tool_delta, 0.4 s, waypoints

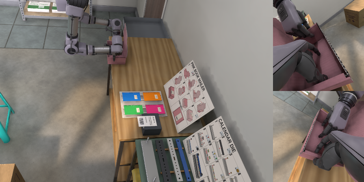R -10 1191 1410, -2 98 -20, 9 20 98, 7, tips 14 29 123, 21 58 123, 5 45 63, -12 42 56, -28 40 51. L -15 1222 1549, -1 100 1, -21 -1 98, 45, tips 15 -6 124, 24 -88 125, 5 -43 74, -11 -40 66, -27 -38 59. Base. Camera 2039, 10 73 67, 99 -14 0

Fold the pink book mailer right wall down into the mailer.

R499496505489500500493t504530488i498481491m500500499r500500500l500501499 L501500509496499499503t500500500i501495500m500500500r500500499l500500500 B500500500
